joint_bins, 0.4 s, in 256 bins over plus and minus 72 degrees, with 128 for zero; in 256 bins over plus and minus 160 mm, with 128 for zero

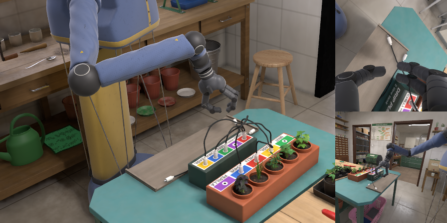R joints 49 52 -57 117 -78 -29 124, 707 -225 899, 30 23 -93, 91 23 35, 23, tips 0 -24 159, 15 22 160, -15 22 160. Torso joints 791. Base. Camera 1501 -1842 1878, -49 73 -47, 85 52 -7

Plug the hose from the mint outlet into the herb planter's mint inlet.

144 117 103 121 131 129 133 39 128 128 128 128 128 128 128 128 128 128 128 128 128
